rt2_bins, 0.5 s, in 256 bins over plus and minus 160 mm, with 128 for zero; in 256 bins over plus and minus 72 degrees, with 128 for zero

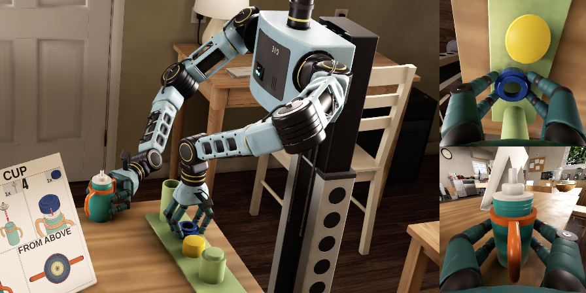R 578 73 50, 73 68 -11, 68 -73 1, 51, tips 19 -34 130, 19 34 131, -19 34 131, -19 -34 131. L 389 211 33, 0 0 -100, 99 16 0, 43, tips 19 29 131, 19 -30 131, -19 -30 131, -19 30 131. Base. Camera 948 1588 965, -37 -83 -43, -93 36 12

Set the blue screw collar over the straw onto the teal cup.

0 128 128 128 128 128 128 171 128 128 128 128 128 128 128 128 128 128 128 128 174 122 185 121 128 156 191 128 128 128 128 128 128 128 128 128 128 128 128 128 128 128
